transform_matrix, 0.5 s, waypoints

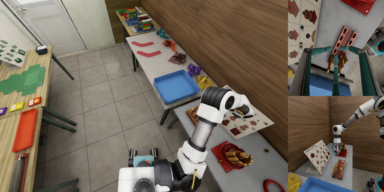R 407 -631 175, 0 0 -100, -25 97 0, 27, tips 0 -20 199, 17 10 199, -17 10 199. Base. Camera 117 -12 1048, 52 -1 -85, -3 -100 -1
matrix: -0.968 -0.252 -0.004 0.407 -0.252 0.968 -0.002 -0.631 0.004 -0.001 -1.000 0.175; gripper: 0.027; thumb: 0.000 -0.020 0.199; index: 0.017 0.010 0.199; middle: -0.017 0.010 0.199
base: 0.000 0.000 0.000

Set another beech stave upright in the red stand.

matrix: -0.942 -0.335 0.003 0.496 -0.335 0.942 -0.002 -0.571 -0.002 -0.003 -1.000 0.129; gripper: 0.028; middle: -0.018 0.010 0.199
